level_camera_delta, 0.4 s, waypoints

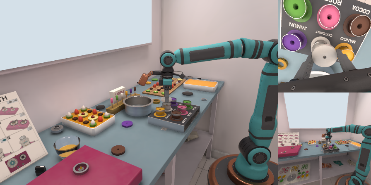R 147 405 1039, 0 100 -1, -6 -1 -100, 60. Base. Camera 524, -1 33 94, 100 2 0

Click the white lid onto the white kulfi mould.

R504511512501499500490 B500500500
